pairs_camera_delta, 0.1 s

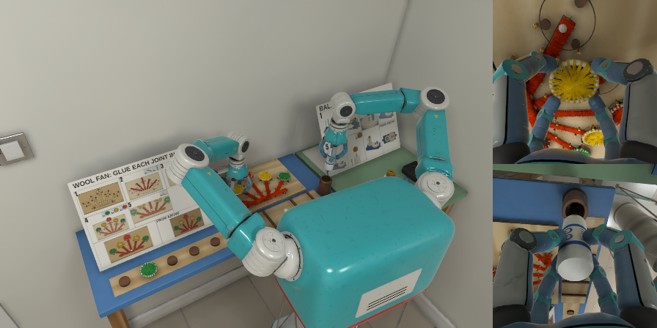R 312 -31 1351, -2 76 65, -18 64 -75, 26, tips 0 -20 123, 20 0 123, 0 19 123, -20 0 123. L -36 91 1398, -2 76 65, -95 -21 22, 50, tips 0 31 123, 32 0 123, 0 -33 123, -32 0 123. Base. Camera 1834, 2 -76 -65

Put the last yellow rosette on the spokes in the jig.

R: position x=+0 y=+0 z=+0 grip=-15 thumb thumb_x=+0 thumb_y=+8 thumb_z=-3 index index_x=-16 index_y=+5 index_z=-7 middle middle_x=+0 middle_y=-19 middle_z=-10 ring ring_x=+17 ring_y=+5 ring_z=-8 | L: position x=-1 y=-15 z=+28 rotation rx=+0.4 ry=+0.5 rz=+0.2 grip=-15 thumb thumb_x=+0 thumb_y=-2 thumb_z=-1 index index_x=-4 index_y=+0 index_z=-1 middle middle_x=+0 middle_y=+3 middle_z=-1 ring ring_x=+4 ring_y=+0 ring_z=-1 | base forward=+0 left=+0 turn_left=+0.0
